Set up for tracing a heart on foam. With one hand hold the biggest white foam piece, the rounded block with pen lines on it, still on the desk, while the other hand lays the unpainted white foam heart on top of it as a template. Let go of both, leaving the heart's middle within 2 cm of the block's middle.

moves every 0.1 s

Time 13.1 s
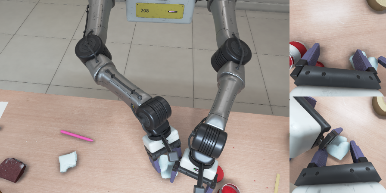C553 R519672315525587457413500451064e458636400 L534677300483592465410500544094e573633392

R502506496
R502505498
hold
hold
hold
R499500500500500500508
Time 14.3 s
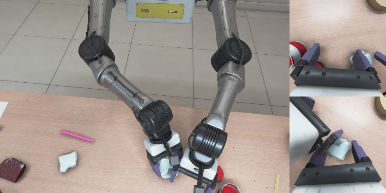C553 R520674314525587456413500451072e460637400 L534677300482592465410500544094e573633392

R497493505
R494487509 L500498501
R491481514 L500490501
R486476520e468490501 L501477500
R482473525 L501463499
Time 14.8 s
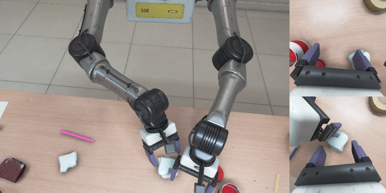C553 R516666320524586456413500451072e450634400 L535672300483592465410500544094e574631391

R480473529 L503453499
R480475532 L507450501
R483481529 L513459503
R488488521 L515474503
R494493512 L513488502
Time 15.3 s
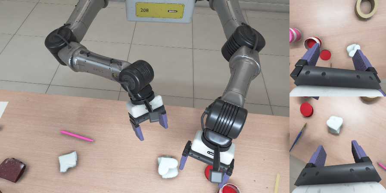C553 R506655334524586456413500451072e432631404 L539651300483592465410500544094e580620391

R498497505 L506496501
hold
L499500500
hold
hold
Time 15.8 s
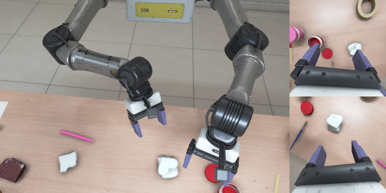C553 R506654336524587456413500451072e431631404 L541649301483592465410500544094e581619391

hold
hold
hold
hold
hold
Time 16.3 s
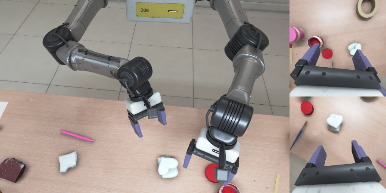C553 R506654336524587456413500451072e431631404 L541649301483592465410500544094e581619391

hold
hold
hold
hold
hold
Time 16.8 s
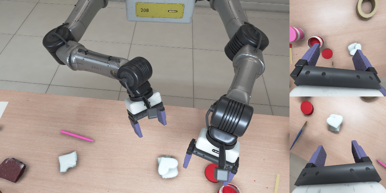C553 R506654336524587456413500451072e431631404 L541649301483592465410500544094e581619391

done
